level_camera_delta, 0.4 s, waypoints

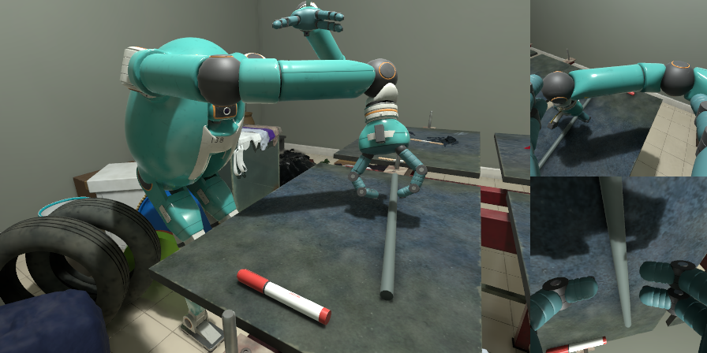R 223 233 504, 2 90 -43, 87 -22 -43, 33, tips 0 -26 129, 12 24 131, -12 24 131. L 105 -102 785, -11 23 -97, -99 -2 11, 126, tips 0 75 145, 12 -74 147, -12 -74 147. Camera 280, -1 34 94, 100 3 0

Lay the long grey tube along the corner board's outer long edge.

R515523514499496507501t500500500i500500500m500500500
